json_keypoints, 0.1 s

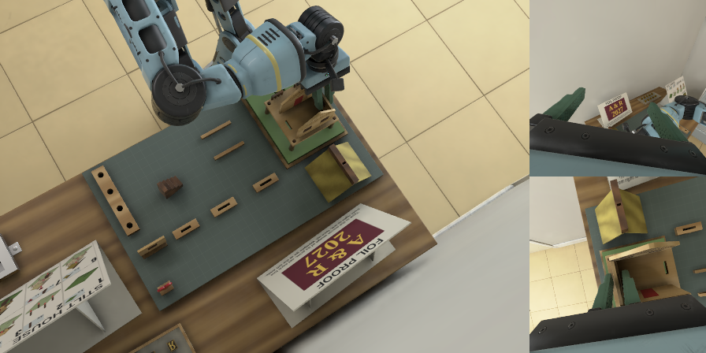R 502 -70 121, 35 -8 -93, -22 -98 0, 17. L 461 44 522, 65 -75 -15, -76 -62 -19, 110. Base. Camera 725 -606 1310, -15 25 -96, 70 71 8
{"right": {"points": [459.9, -61.0, 233.2, 506.0, -52.3, 121.2, 497.8, -88.5, 121.1]}, "left": {"points": [383.2, 134.3, 539.2, 411.1, 4.1, 509.3, 510.2, 84.6, 534.2]}, "base": [0.0, 0.0, 0.000]}

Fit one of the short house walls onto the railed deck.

{"right": {"points": [459.9, -61.0, 233.3, 506.2, -51.2, 121.3, 497.5, -89.8, 121.2]}, "left": {"points": [383.1, 134.3, 539.4, 411.0, 4.1, 509.5, 510.0, 84.6, 534.4]}, "base": [0.0, 0.1, 0.000]}
